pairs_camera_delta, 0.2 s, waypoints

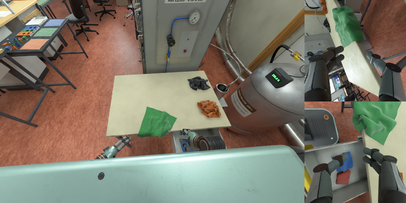R 190 228 639, -20 23 95, 4 -97 24, 36, tips 0 -27 145, 12 26 147, -12 26 147. L -164 254 660, 56 -27 79, -44 70 56, 55, tips 0 36 146, 12 -35 146, -12 -35 146. Base. Head -4 58. Camera 1531, 0 -53 -85

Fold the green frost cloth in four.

R: position x=+0 y=+0 z=+0 grip=+1 thumb thumb_x=+0 thumb_y=-1 thumb_z=+0 index index_x=+0 index_y=+0 index_z=+0 middle middle_x=+0 middle_y=+1 middle_z=+0 | L: position x=+10 y=+14 z=+10 rotation rx=+6.5 ry=+2.1 rz=+5.2 grip=+1 thumb thumb_x=+0 thumb_y=+0 thumb_z=+0 index index_x=+0 index_y=-1 index_z=+0 middle middle_x=+0 middle_y=+0 middle_z=+0 | base forward=+0 left=+0 turn_left=+0.0
